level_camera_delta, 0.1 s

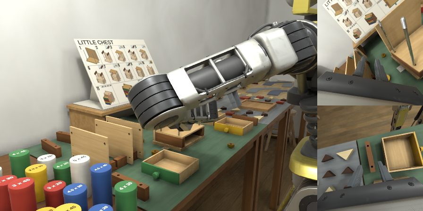R 380 296 1241, 38 88 -28, -59 0 -80, 44. L -7 247 850, -66 30 69, 62 73 28, 26. Base. Camera 383, 0 23 97, 100 0 0

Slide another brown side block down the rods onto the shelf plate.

R500500500 L467491503503479470500 B500500500
